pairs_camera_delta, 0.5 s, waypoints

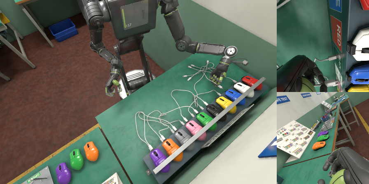R -137 21 854, 50 86 -10, -86 47 -20, 10, tips 17 29 107, 18 65 108, 6 43 74, -10 40 66, -22 39 59. L 495 -36 851, -46 82 -34, -6 -41 -91, 0, tips 17 -35 107, 19 -52 108, 6 -45 62, -10 -43 56, -22 -42 51. Base. Camera 855, -5 -48 -87

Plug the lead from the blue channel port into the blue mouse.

R: position x=+0 y=+0 z=+0 rotation rx=+0.0 ry=+0.1 rz=+0.0 grip=+1 thumb thumb_x=+0 thumb_y=-1 thumb_z=-1 index index_x=+0 index_y=+0 index_z=+0 middle middle_x=+0 middle_y=+0 middle_z=+0 ring ring_x=+0 ring_y=+0 ring_z=+0 little little_x=+0 little_y=+0 little_z=+0 | L: position x=+12 y=+11 z=-8 rotation rx=+5.1 ry=-2.1 rz=-0.7 thumb thumb_x=+1 thumb_y=-8 thumb_z=-4 index index_x=+2 index_y=+7 index_z=-4 middle middle_x=+0 middle_y=+1 middle_z=+1 ring ring_x=+0 ring_y=+0 ring_z=+0 little little_x=+0 little_y=+0 little_z=+0 | base forward=+0 left=+0 turn_left=+0.0
